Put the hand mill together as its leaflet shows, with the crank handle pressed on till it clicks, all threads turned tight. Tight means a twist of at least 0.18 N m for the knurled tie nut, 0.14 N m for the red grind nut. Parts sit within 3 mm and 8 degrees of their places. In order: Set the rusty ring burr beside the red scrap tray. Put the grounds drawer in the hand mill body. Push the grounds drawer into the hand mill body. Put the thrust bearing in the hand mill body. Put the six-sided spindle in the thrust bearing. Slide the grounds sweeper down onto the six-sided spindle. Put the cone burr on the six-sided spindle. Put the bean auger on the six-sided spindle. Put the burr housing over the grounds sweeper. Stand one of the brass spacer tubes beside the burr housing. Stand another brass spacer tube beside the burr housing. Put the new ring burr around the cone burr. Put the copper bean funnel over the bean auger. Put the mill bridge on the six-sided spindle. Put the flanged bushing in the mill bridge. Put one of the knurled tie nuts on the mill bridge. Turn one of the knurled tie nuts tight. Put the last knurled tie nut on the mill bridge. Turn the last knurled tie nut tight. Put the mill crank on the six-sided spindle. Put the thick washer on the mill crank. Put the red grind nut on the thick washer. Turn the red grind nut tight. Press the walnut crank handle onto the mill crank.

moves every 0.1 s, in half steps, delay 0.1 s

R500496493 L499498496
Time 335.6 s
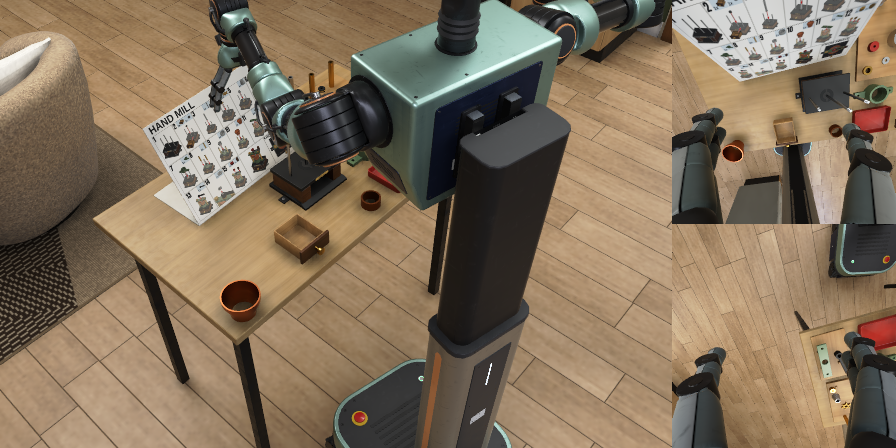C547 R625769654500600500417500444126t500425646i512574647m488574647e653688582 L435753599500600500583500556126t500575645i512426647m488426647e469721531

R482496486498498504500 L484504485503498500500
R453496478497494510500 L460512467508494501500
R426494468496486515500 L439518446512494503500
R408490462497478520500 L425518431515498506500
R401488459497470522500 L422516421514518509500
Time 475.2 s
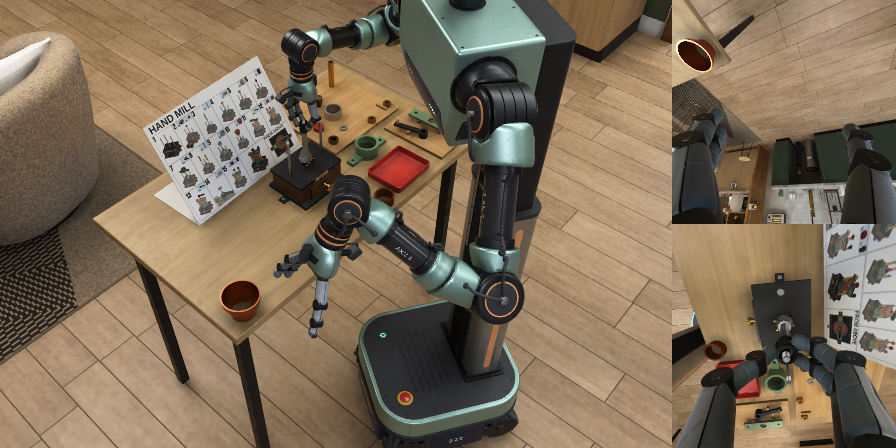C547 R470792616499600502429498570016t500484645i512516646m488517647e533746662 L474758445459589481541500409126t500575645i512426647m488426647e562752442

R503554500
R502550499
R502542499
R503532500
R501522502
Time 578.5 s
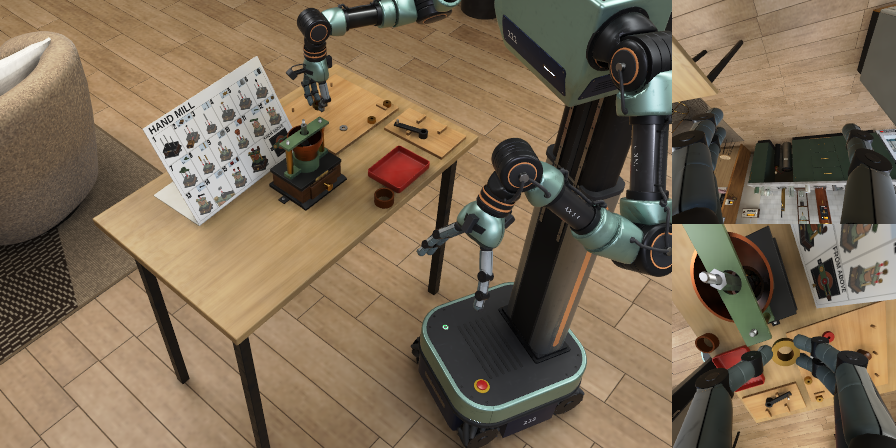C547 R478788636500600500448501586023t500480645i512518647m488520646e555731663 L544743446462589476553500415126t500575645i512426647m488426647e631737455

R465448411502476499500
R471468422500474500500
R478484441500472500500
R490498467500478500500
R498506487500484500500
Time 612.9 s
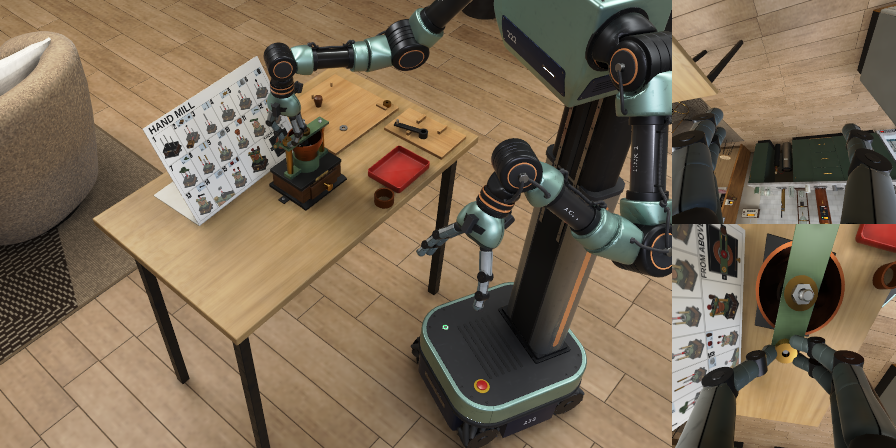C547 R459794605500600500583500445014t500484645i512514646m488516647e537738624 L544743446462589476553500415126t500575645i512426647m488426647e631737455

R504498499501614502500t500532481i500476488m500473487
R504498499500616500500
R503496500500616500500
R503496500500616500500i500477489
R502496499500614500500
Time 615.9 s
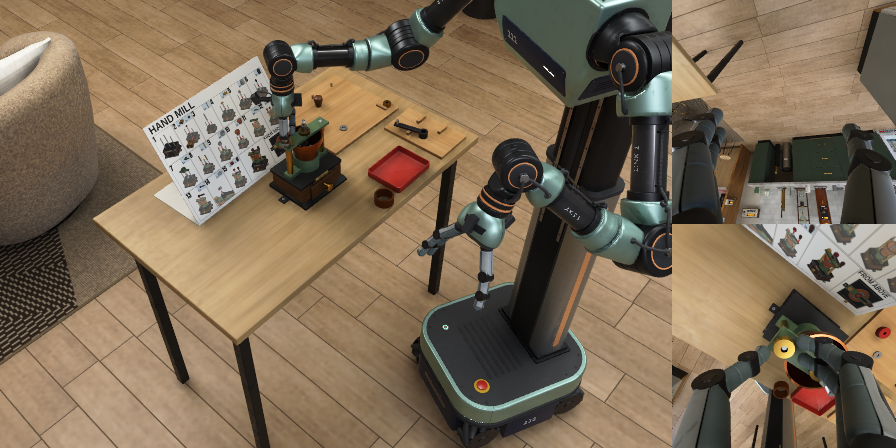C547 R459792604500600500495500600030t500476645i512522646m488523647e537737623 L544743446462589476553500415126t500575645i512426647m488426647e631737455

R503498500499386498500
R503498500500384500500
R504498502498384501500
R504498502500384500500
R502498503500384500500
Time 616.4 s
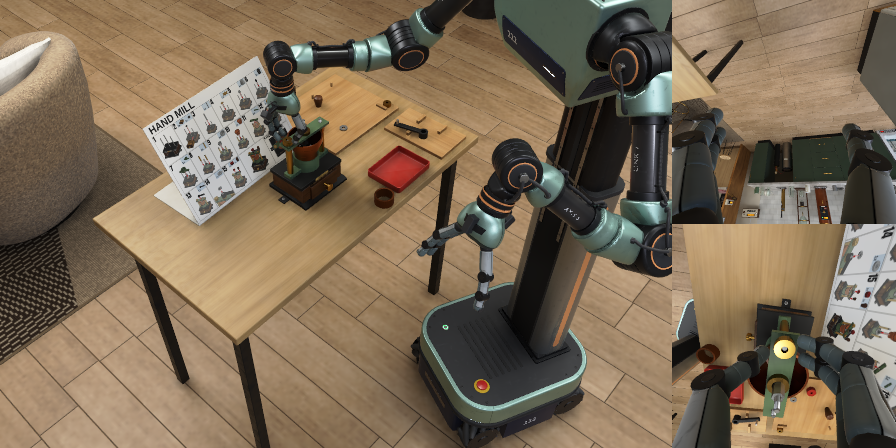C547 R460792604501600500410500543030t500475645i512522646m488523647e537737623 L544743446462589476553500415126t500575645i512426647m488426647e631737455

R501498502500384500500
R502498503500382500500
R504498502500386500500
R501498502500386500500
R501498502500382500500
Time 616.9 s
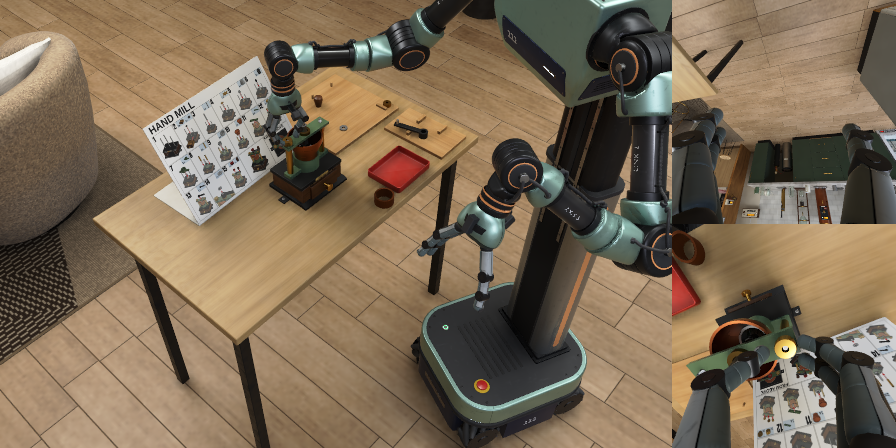C547 R460792605500600501418501442030t500475645i512522646m488523647e537738624 L544743446462589476553500415126t500575645i512426647m488426647e631737455

R501496502500386500500
R501498502500384500500
R501498502500384500500
R501498502500384500500
R501498502500386500500
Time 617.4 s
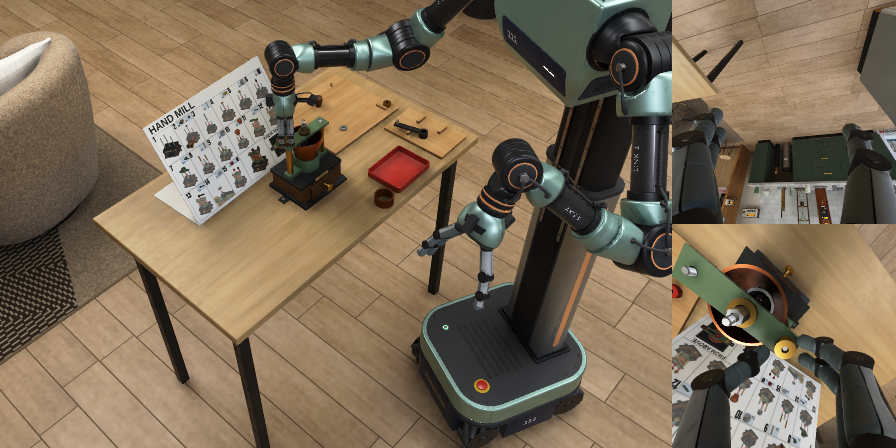C547 R460792605499600500513501401030t500475645i512522646m488523647e537738624 L544743446462589476553500415126t500575645i512426647m488426647e631737455

R501502502500382500500
R500506500500382500500t500501500i500499500m500498499
R500508500500384500500t500504500i500496500m500494499
R500508500500388500500t500504500m500495500
R503506500500414500500t500504500i500496500m500496500
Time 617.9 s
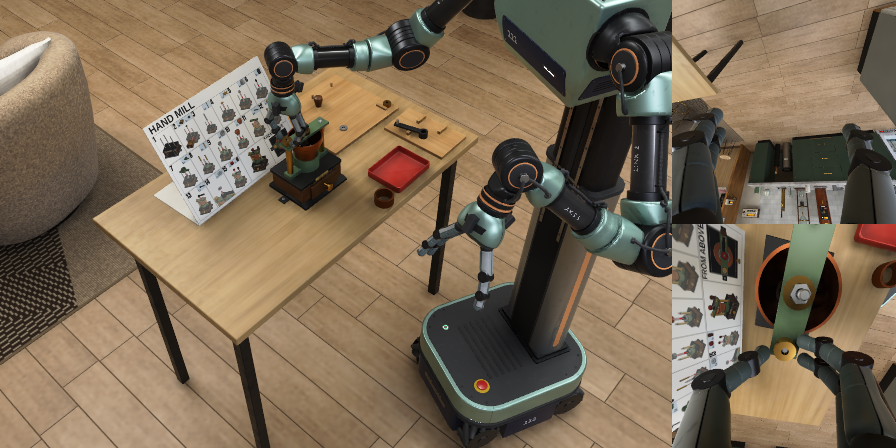C547 R459794605500600500593500463028t500477645i512521646m488522646e537738624 L544743446462589476553500415126t500575645i512426647m488426647e631737455

R503502500500458500500t500504500i500496500m500496500
Rt500504500i500496500m500495500
Rt500499500i500496500m500499500
Ri500496500m500501500
Rt500508497i500496498m500494498
Rt500521491i500487494m500484494
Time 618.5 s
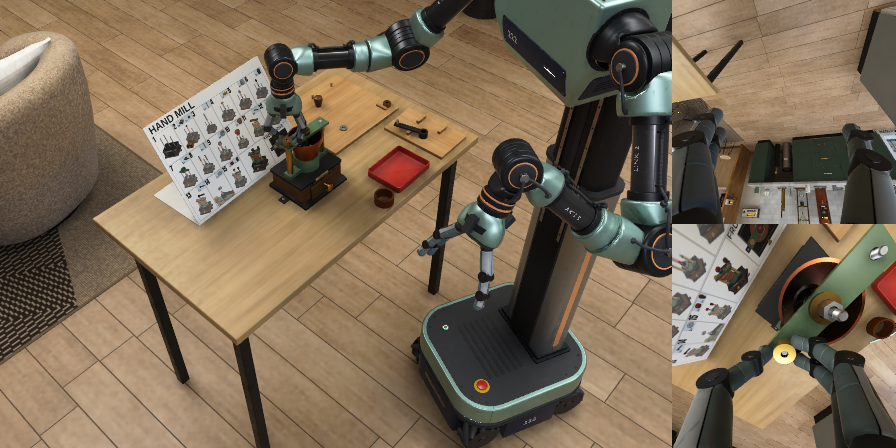C547 R459795605500600500600500501020t500479645i512515647m488518647e537737623 L544743446462589476553500415126t500575645i512426647m488426647e631737455

Rt500525489i500483492m500481492
R501498502500510500500
R503498500500550500500t500522490
R503498500500592500500m500481492
R503498500501612502500
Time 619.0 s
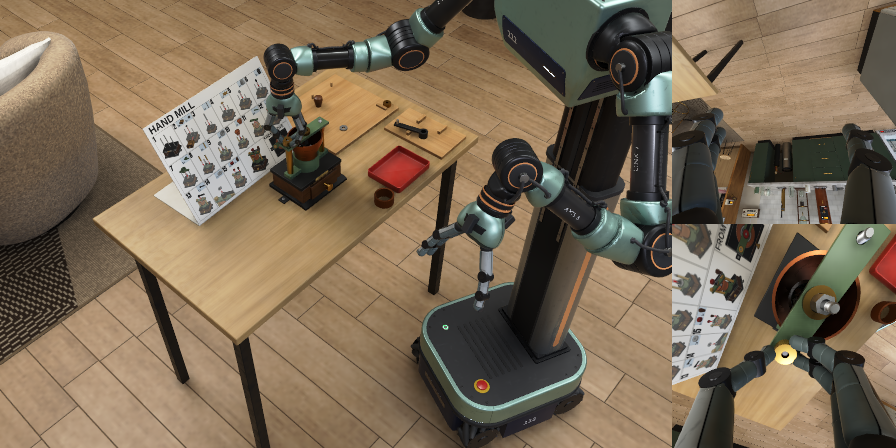C547 R459795605500600500597500477015t500483645i512514645m488516646e537737623 L544743446462589476553500415126t500575645i512426647m488426647e631737455

R503498500501616502500
R503498500500618500500
R503498500500614500500t500523489i500483493m500480492
R503498500500618500500
R503498500501618502500
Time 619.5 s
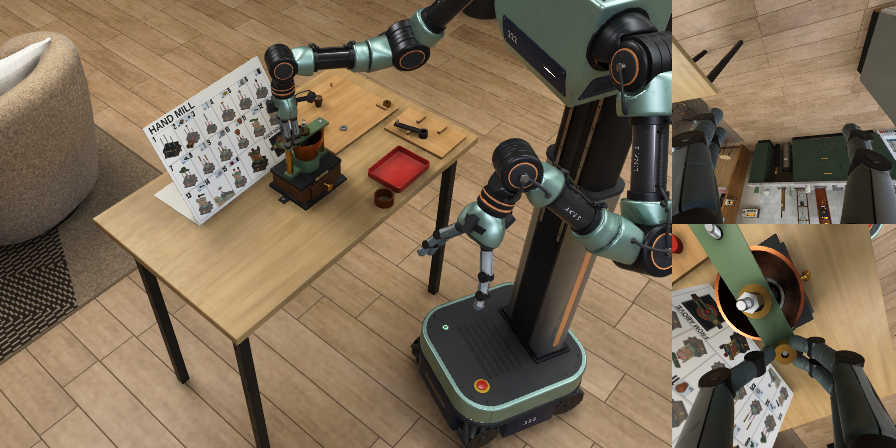C547 R460795605500600500527500404015t500483645i512514645m488516646e537738623 L544743446462589476553500415126t500575645i512426647m488426647e631737455

R501498502501616502500
R501498502500616500500
R501498502500616500500
R501498502500616500500t500525488i500482492m500479491
R501498502500616500500t500526486m500478490
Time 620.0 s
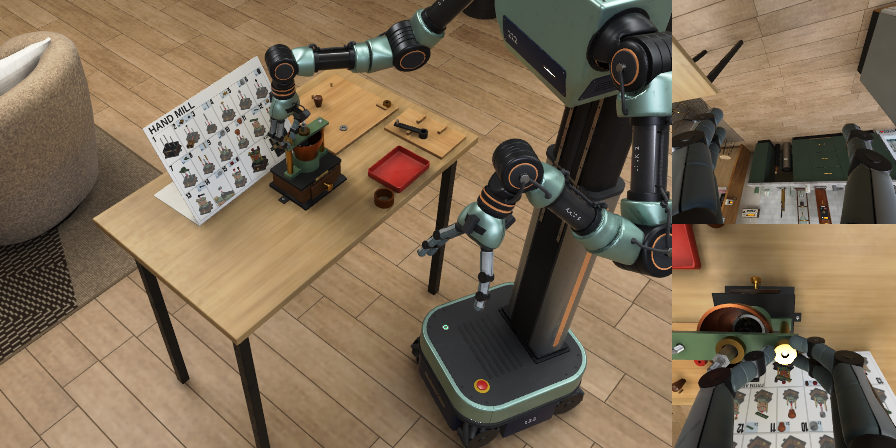C547 R460795605500600500437500422015t500483645i512514646m488516646e537738623 L544743445462589476553500415126t500575645i512426647m488426647e631737455

R501498502500616500500t500529484i500479490m500475488
R501498502500618500500t500530483i500478489m500474488
R501498502500614500500
R501498502500616500500
R502498503500618500500
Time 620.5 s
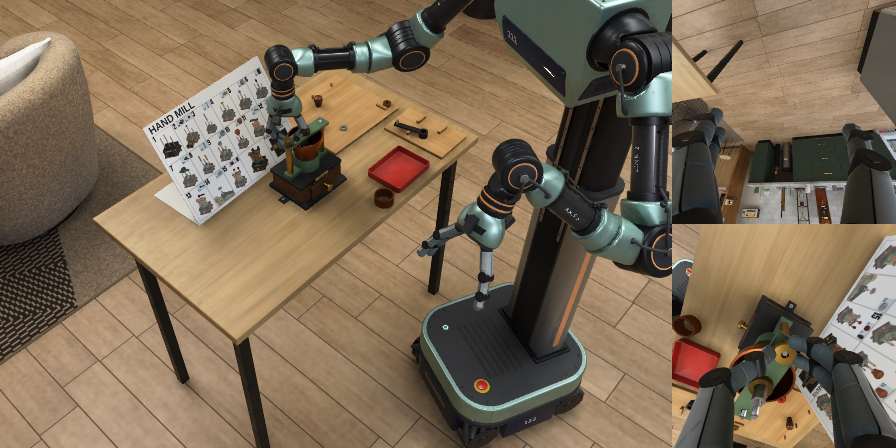C547 R460795604500600500404500528013t500483644i512512645m488516646e537738623 L544743445462589476553500415126t500575645i512426647m488426647e631737455

R502498503500616500500
R502498503499616498500
R502498503499604498500
R504498505500566500500i500481491
R505498504500524500500
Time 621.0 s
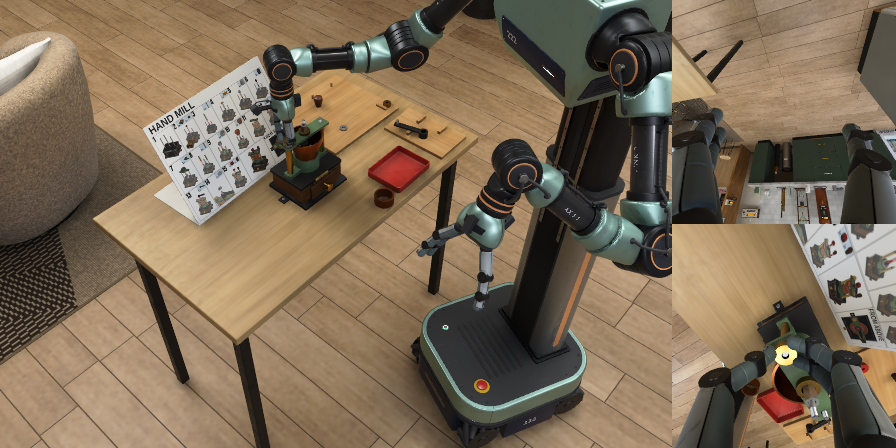C547 R459795604501600500470500596013t500484644i512511645m488516646e537737623 L544743445462589476553500415126t500575645i512426647m488426647e631737455

hold
hold
R505498504500544500500
R505498504500586500500
R505498504500604500500
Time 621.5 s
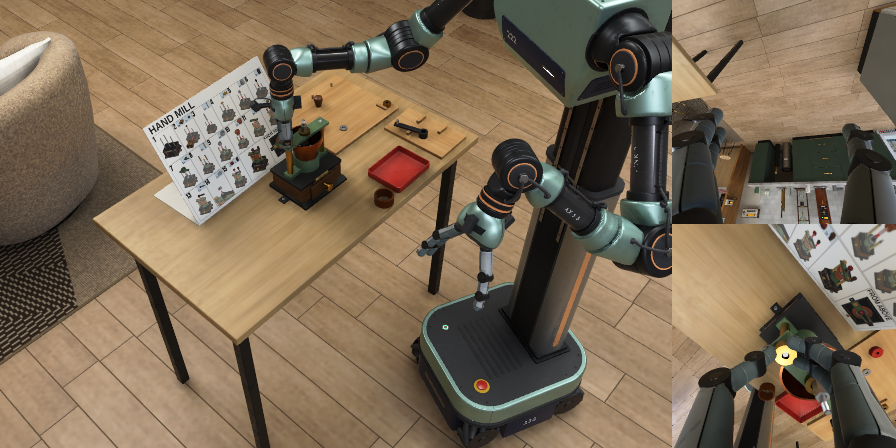C547 R459795604500600500495500600013t500484644i512511645m488516646e537737623 L544743445462589476553500415126t500575645i512426647m488426647e631736455

R508498504499606498500i500484492m500472487
R511500502499606498500i500491495m500470485
R513500500499598498500i500498500m500468484
R512500499499562498500i500503502m500466482
R510500500499524498500i500507504m500465482
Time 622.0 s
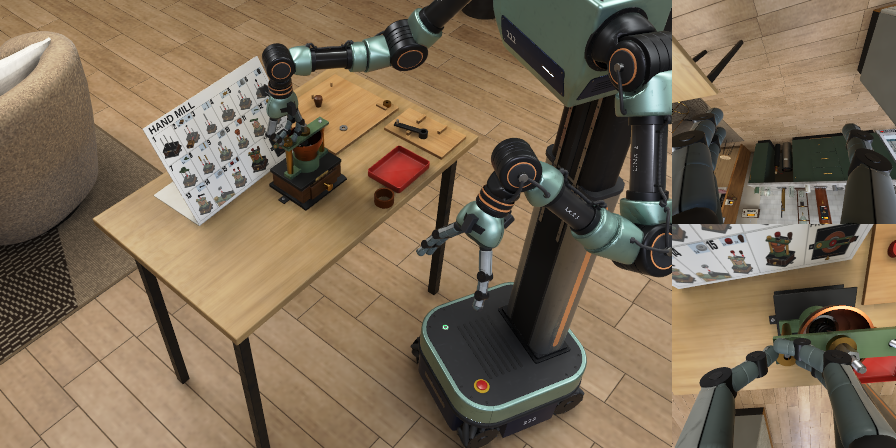C547 R458795605500600500575500566005t500486643i512497639m488519647e536737623 L544743446462589476553500415126t500575645i512426647m488426647e632736455

Rt500528484m500464481
hold
Rt500521489i500506503m500471487
Rt500507497i500502501m500489497
Rt500499500i500501500m500501500
R512498499t500498500i500502500m500502500
Rt500498500i500504501m500503500
Rt500497500i500506502m500504500
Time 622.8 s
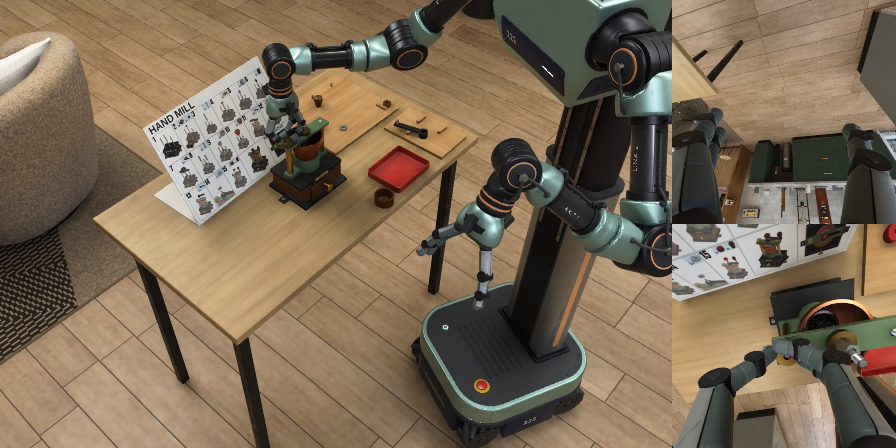C547 R458795605500600500578500562008t500484644i512496638m488522647e536737623 L544743446462589476553500415126t500575645i512426647m488426647e632736455

Rt500492501i500523506m500506500
Rt500490502i500531508
R512496499t500495501i500537508m500504499
R516490498i500538508m500498500
R514480499t500498501i500529505m500499500
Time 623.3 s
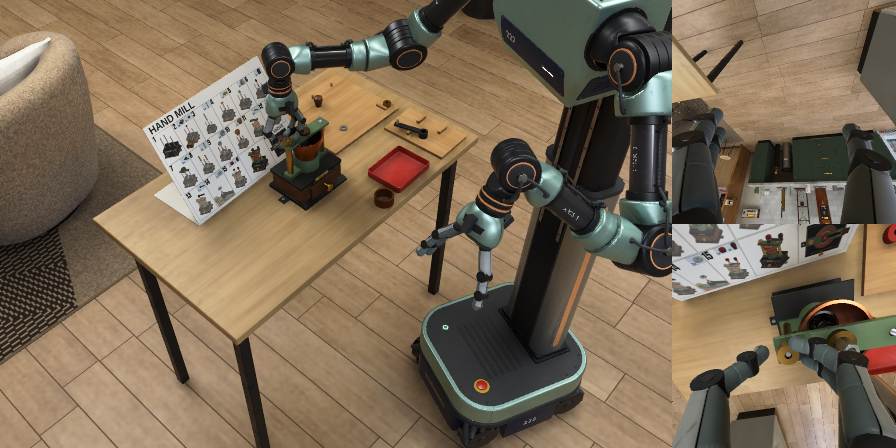C547 R459794605500600499578500562032t500475645i512522645m488527647e536737623 L544743446462589476553500415126t500575645i512426647m488426647e632736455

R504460502500496500500t500498500i500502501m500499500
R504450509500490500500t500498500i500492500
R513446528500478500500i500490500
R529452548500470500500
R541468571500466500500
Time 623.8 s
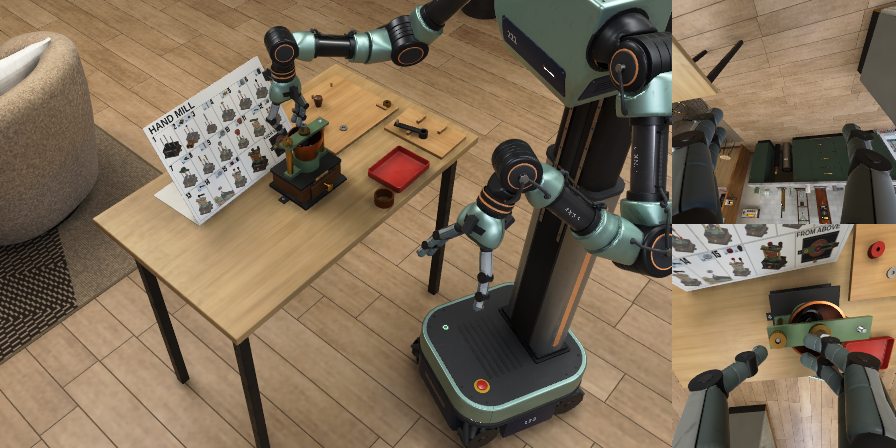C547 R461783608500600500571500571037t500473645i512528647m488526647e537737627 L544743445462589476553500415126t500575645i512426647m488426647e631737455

R547490585500464500500
R548512589499464498500
R545530586499468498500
R546542583500470500500
R546544578500472500500
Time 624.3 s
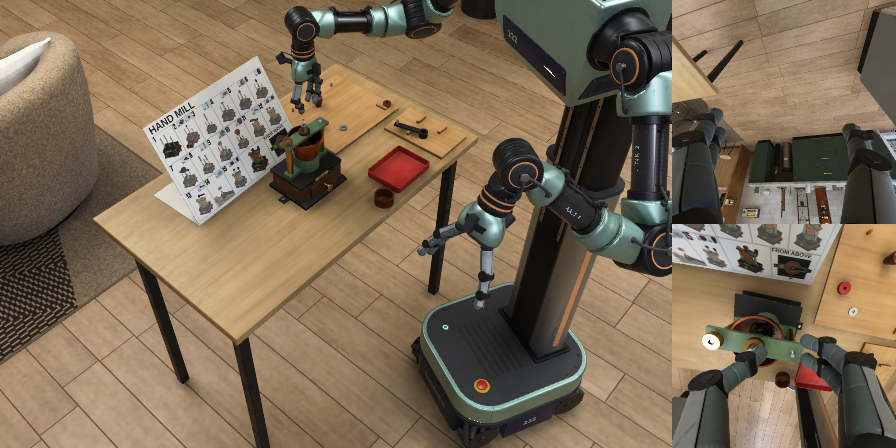C547 R473785631500600500545500589036t500473645i512526647m488526647e547734652 L544743446462589476553500415126t500575645i512426647m488426647e631737455

R551546577500472500500
R554546577500474500500
R558546577500474500500
R557542572500474500500
R561542571500472500500
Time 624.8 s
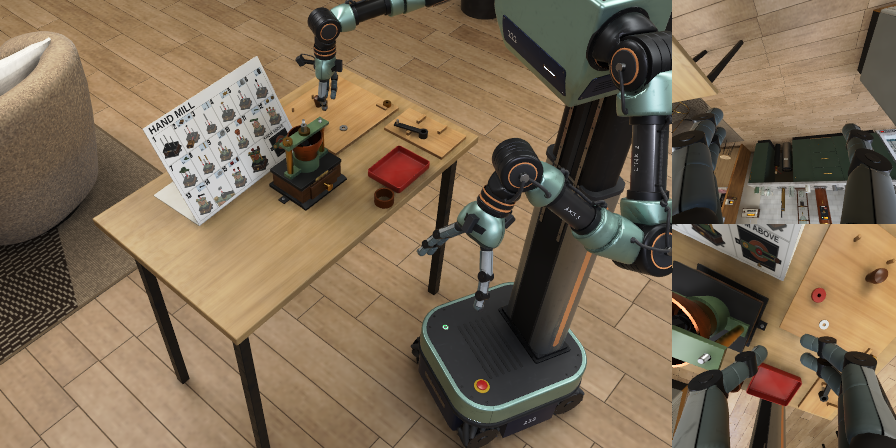C547 R487798651500600500521500598036t500473645i512526647m488526647e560724672 L544743446462589476553500415126t500575645i512426647m488426647e631737455

R561542571500474500500
R564542572500474500500
R566542571500474500500
R566540571500472500500
R566540571500474500500
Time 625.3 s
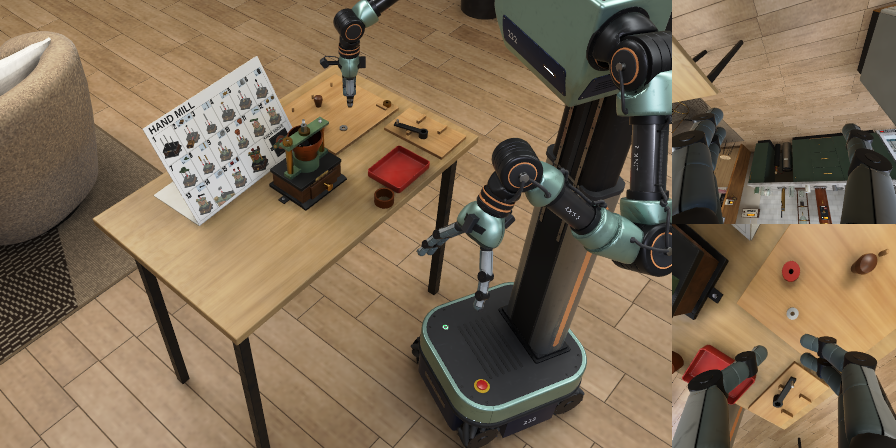C547 R501809668500600500499500600036t500473645i512526647m488526647e568710685 L544743446462589476553500415126t500575645i512426647m488426647e631737455

R569540571500474500500
R567540569500474500500
R569540568500472500500
R568540567500474500500
R561538561500476500500
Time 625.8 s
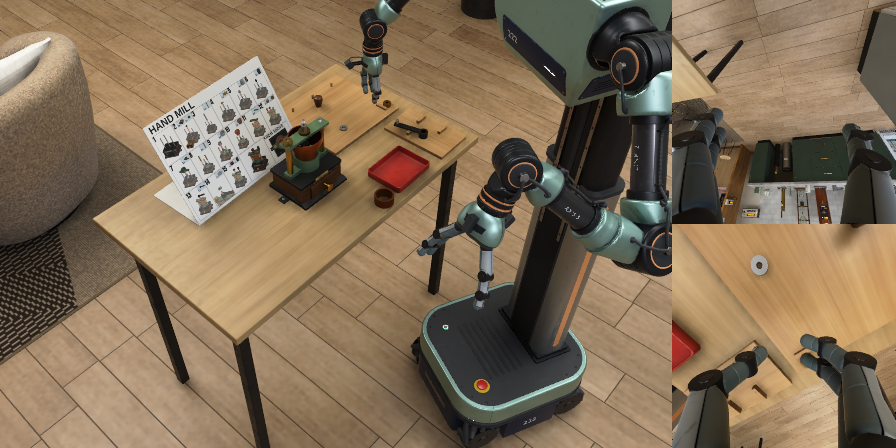C547 R520821689500600500472500596036t500473645i512526647m488526647e574704689 L544743446462589476553500415126t500575645i512426647m488426647e631737455

R554534555500478500500
R542528539500482500500
R532522529500486500500
R518512514503492500500
hold
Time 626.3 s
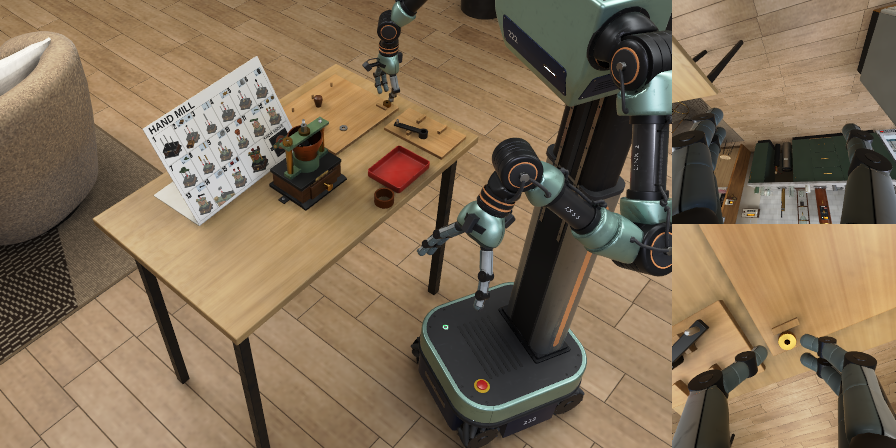C547 R532829700500600499456501590036t500473645i512526647m488526647e580709687 L544743446462589476553500415126t500575645i512426647m488426647e631737455

hold
R500498500500500500500
hold
hold
hold
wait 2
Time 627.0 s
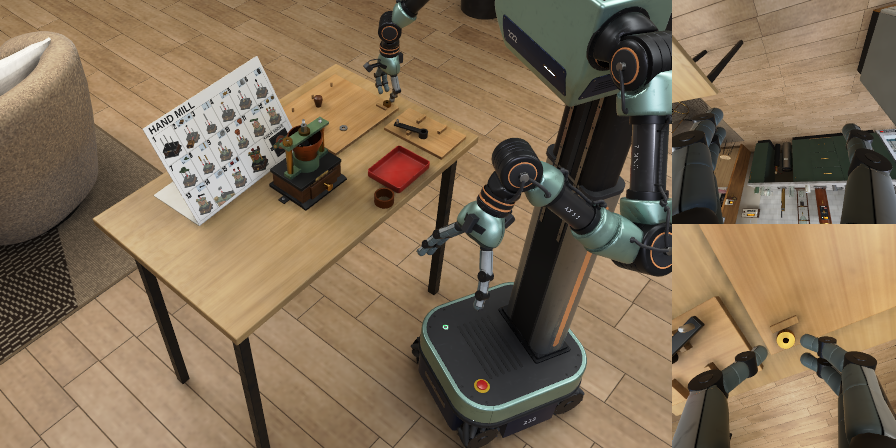C547 R532830701500600500456500590036t500473645i512526647m488526647e581710687 L544743446462589476553500415126t500575645i512426647m488426647e631737455

R500498497
hold
hold
hold
R501512502498500501500
R502528503
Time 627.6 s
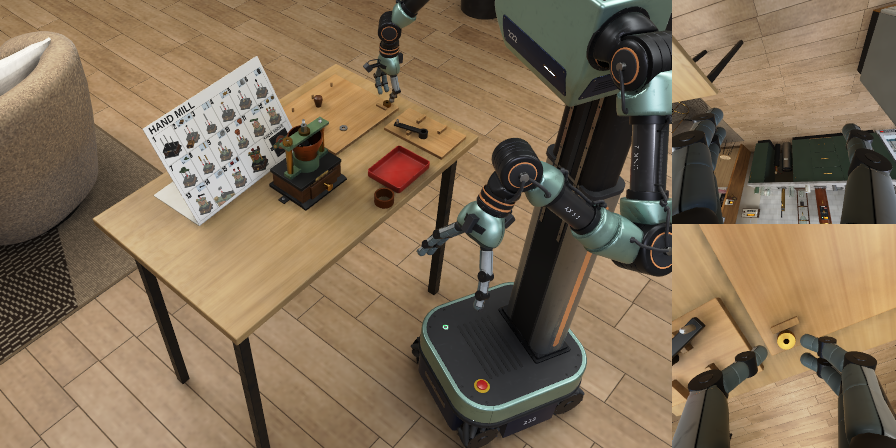C547 R532830700500600500456500590036t500473645i512526647m488526647e581710687 L544743446462589476553500415126t500575645i512426647m488426647e631737455

R504532502
R502528499t500504500i500495499m500496500
R502522499t500505500i500494499m500495500
R502514499i500494500m500495500
R502506499t500505500i500495500m500495500
